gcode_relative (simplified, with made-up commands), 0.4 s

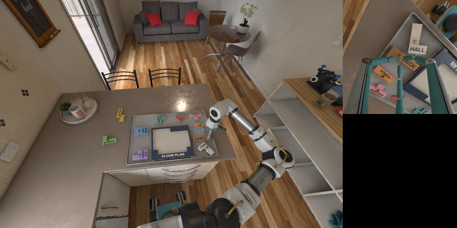R 488 -382 84, 0 0 -100, -5 100 0, 25, tips 0 -19 199, 16 9 200, -16 9 200. Base. Camera 86 -26 960, 59 -12 -80, -20 -98 -1

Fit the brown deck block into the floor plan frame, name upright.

G91 G1 X1.6 Y-0.2 Z-30.8 A0.0 B0.0 C0.0 S24.9
